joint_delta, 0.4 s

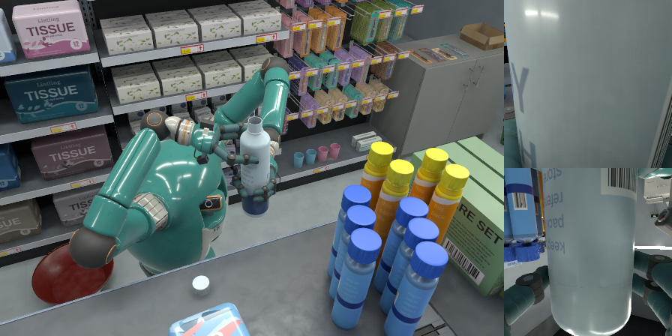R joints 152 91 -64 123 -90 80 151, 346 -172 1497, 95 26 -18, -27 96 0, 65, tips 0 -40 146, 12 43 147, -12 42 147. L joints 152 50 -104 113 -44 -18 -87, 356 -206 1385, 21 -98 0, -98 -21 1, 12, tips 0 19 142, 12 -10 142, -12 -11 142. Torso joints 473. Camera 641 -889 2078, -30 71 -64, 92 39 1

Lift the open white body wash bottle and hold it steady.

R503500502499507505499516t500492500i500508500m500508500 L502501499501502498500488t500477490i500512496m500510498
